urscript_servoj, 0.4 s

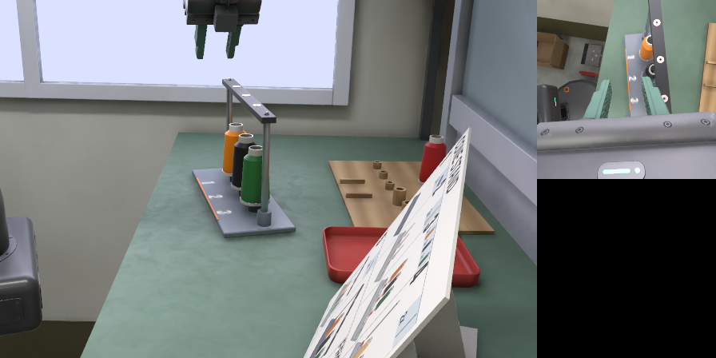R joints 21 17 93 -146 -83 -114, 476 27 295, 6 57 -82, 100 -9 0, 40. Torso joints 484. Base. Camera 171 -1023 460, 34 88 -33, 94 -35 3
servoj([0.3737, 0.2941, 1.6163, -2.5499, -1.4464, -1.9938])
rq_move(163)
set_torso([0.484])
set_base([0.000, 0.000, 0.0000])

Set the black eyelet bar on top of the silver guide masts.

halt
